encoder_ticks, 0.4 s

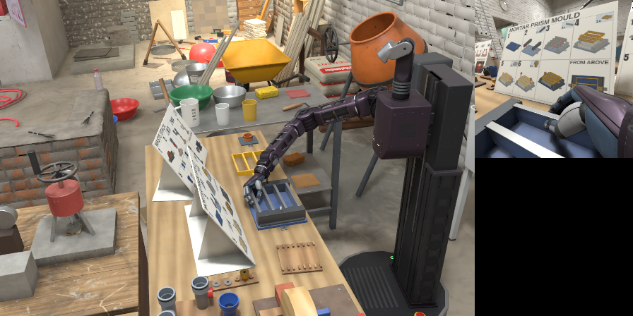R joints 70 21 -94 69 97 -12 32, 602 90 43, -10 72 -68, 96 26 13, 4, tips 13 31 104, 17 48 105, 4 47 105, -10 45 102, -23 43 92. Torso joints 597. Base. Camera 640 1540 1031, 1 -88 -48, -100 2 -6
2846,2285,980,2834,3151,1910,2408,4,13,31,104,17,48,105,4,47,105,-10,45,102,-23,43,92,597,0,0,2048

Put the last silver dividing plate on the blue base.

2847,2284,977,2834,3150,1911,2412,15,13,25,104,18,55,106,5,53,105,-10,52,102,-23,52,92,597,0,0,2048
